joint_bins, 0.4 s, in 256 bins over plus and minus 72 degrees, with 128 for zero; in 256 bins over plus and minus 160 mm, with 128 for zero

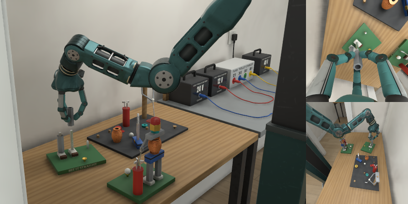R joints -34 31 81 -24 -81 -143, 529 252 149, -2 0 -100, -99 10 2, 14, tips 0 -14 152, 14 8 152, -14 8 152. Torso joints 753. Camera -384 936 606, 60 -72 -34, -77 -64 2

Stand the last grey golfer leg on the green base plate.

128 126 124 127 134 131 0 128 128 128 128 128 128 129 128 129 128
